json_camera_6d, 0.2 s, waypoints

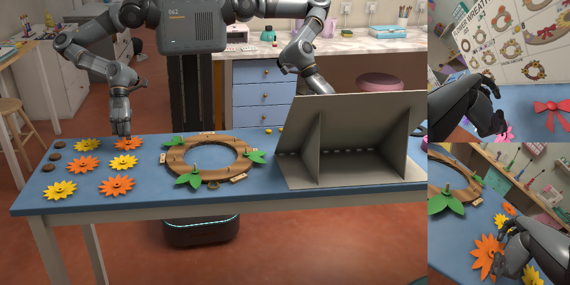R -297 -20 1201, 3 87 49, 8 48 -87, 12, tips 17 26 108, 26 66 109, 6 44 75, -13 40 67. L 354 -94 1194, 2 87 49, -70 -34 63, 12, tips 17 -26 107, 26 -66 109, 6 -43 75, -13 -41 67. Base. Camera 603, -2 -87 -49
{"right": {"position": [-0.297, -0.020, 1.201], "rotation": [0.996, -0.062, 0.059, 0.082, 0.483, -0.872], "gripper": 0.012, "thumb": [0.017, 0.026, 0.108], "index": [0.026, 0.066, 0.109], "middle": [0.006, 0.044, 0.075], "ring": [-0.013, 0.040, 0.067]}, "left": {"position": [0.354, -0.094, 1.194], "rotation": [-0.713, 0.356, -0.604, -0.701, -0.342, 0.626], "gripper": 0.012, "thumb": [0.017, -0.026, 0.107], "index": [0.026, -0.066, 0.109], "middle": [0.006, -0.043, 0.075], "ring": [-0.013, -0.041, 0.067]}, "base": [0.000, 0.000, 0.000]}

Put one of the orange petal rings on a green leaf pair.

{"right": {"position": [-0.297, -0.018, 1.202], "rotation": [0.996, -0.062, 0.059, 0.082, 0.483, -0.872], "gripper": 0.012, "thumb": [0.017, 0.027, 0.108], "index": [0.026, 0.067, 0.109], "middle": [0.006, 0.044, 0.074], "ring": [-0.013, 0.040, 0.067]}, "left": {"position": [0.354, -0.094, 1.194], "rotation": [-0.715, 0.357, -0.601, -0.699, -0.341, 0.628], "gripper": 0.012, "thumb": [0.017, -0.026, 0.107], "index": [0.026, -0.066, 0.109], "middle": [0.006, -0.044, 0.074], "ring": [-0.013, -0.041, 0.067]}, "base": [0.000, 0.000, 0.000]}
